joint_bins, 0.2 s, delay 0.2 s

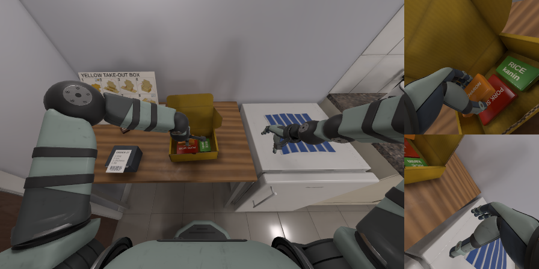R joints 156 18 -16 126 -11 6 -33, 467 -291 158, 0 0 -100, 99 17 0, 81, tips 13 -11 103, 18 88 105, 4 90 106, -11 90 103. L joints 118 11 50 105 54 18 5, 529 72 89, -1 0 -100, -100 -8 1, 45, tips 12 -9 105, 19 -67 106, 3 -67 105, -11 -67 102. Torso joints 758. Base. Head 0 52. Camera 130 -3 635, 62 0 -79, 0 -100 0

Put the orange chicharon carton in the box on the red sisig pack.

128 128 128 128 128 128 128 254 128 128 128 128 128 128 128 128 128 128 128 128 124 127 126 126 125 131 127 97 129 128 128 128 128 128 127 128 129 128 128 128 128 128 128 128 128 128
